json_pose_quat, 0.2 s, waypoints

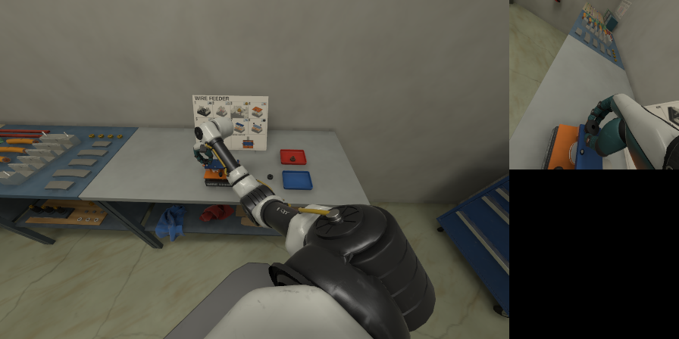R 615 -273 126, 0 0 -100, 90 43 0, 22, tips 15 29 124, 23 66 125, 6 66 125, -10 43 56, -22 42 51. Base. Head -43 47. Camera 52 -58 675, 50 -46 -73, -68 -74 0
{"arm": {"position": [0.615, -0.273, 0.126], "rotation": [0.001, 0.536, 0.844, -0.001], "gripper": 0.022, "thumb": [0.015, 0.029, 0.124], "index": [0.023, 0.066, 0.125], "middle": [0.006, 0.066, 0.125], "ring": [-0.010, 0.043, 0.056], "little": [-0.022, 0.042, 0.051]}, "base": [0.000, 0.000, 0.000], "head": [-0.744, 0.820]}

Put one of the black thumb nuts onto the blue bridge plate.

{"arm": {"position": [0.615, -0.273, 0.123], "rotation": [0.000, 0.532, 0.847, -0.001], "gripper": 0.007, "thumb": [0.016, 0.043, 0.120], "index": [0.022, 0.057, 0.123], "middle": [0.006, 0.058, 0.123], "ring": [-0.010, 0.042, 0.056], "little": [-0.021, 0.042, 0.050]}}
